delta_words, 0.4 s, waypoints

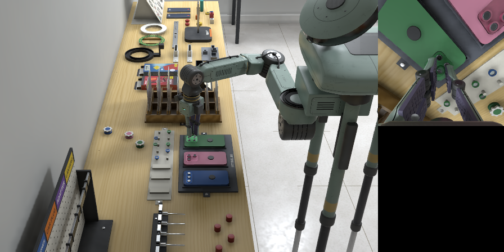R 3 1058 1551, -1 100 -1, -69 -1 -72, 14. Base. Camera 1120, 0 55 83, 100 1 0

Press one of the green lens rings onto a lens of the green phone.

R right 12 down 3 away 14 cw 1 close 5 B500500500
